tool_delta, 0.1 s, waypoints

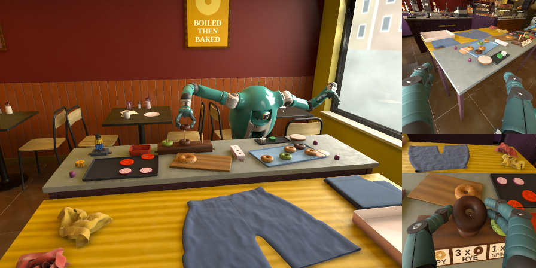R -98 490 1556, 1 56 -83, -99 -11 -9, 58, tips 0 -37 146, 12 36 146, -12 39 147. L 942 425 1954, -47 32 -82, -87 -1 49, 126, tips 0 75 145, 12 -74 147, -12 -74 147. Base. Camera 1514, 0 33 94, 100 0 0

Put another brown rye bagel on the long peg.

R484501508500500499497t500503499i500500500m500498500 L500500500 B500500500
